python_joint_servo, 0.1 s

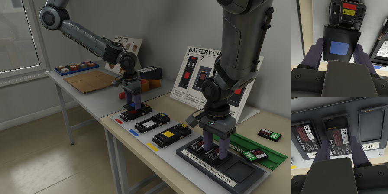R joints 10 49 -68 89 -34 -40 87, 239 -291 58, 2 -1 -100, 18 -98 1, 45. L joints -30 19 -29 96 1 -61 44, 150 172 57, 0 0 -100, 17 -98 0, 66. Torso joints 727. Base. Camera -158 -709 489, 36 85 -40, 90 -42 -8
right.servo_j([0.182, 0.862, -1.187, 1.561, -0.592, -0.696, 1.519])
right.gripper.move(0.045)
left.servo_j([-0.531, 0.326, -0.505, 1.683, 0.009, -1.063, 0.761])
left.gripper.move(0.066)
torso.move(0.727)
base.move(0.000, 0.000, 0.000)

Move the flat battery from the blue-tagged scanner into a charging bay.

right.servo_j([0.168, 0.863, -1.227, 1.577, -0.430, -0.746, 1.445])
right.gripper.move(0.035)
left.gripper.move(0.056)
